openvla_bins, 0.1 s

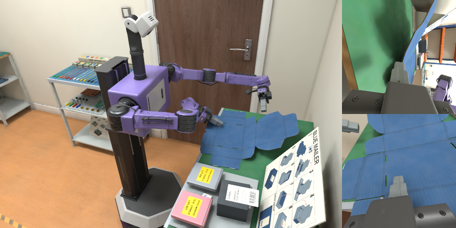R 278 55 1412, 86 50 1, -30 54 -78, 0. L 531 -26 1426, -18 82 -54, -45 -55 -70, 0. Base. Camera 1641, -7 -83 -55

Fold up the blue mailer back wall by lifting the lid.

128 128 128 128 128 128 0 130 131 128 122 116 133 0 128 128 128
